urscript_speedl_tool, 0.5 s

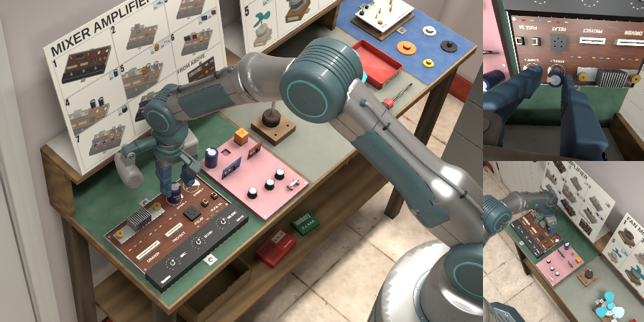R -44 1379 1042, 1 100 -1, -84 0 -54, 37. Base. Camera 1429, 6 77 63, 100 -8 0

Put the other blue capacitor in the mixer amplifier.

speedl(in_tool([-0.015, -0.068, -0.022, 0.00, -0.01, -0.66]), a=5)
rq_move(150)
set_base([0.000, 0.000, 0.000])
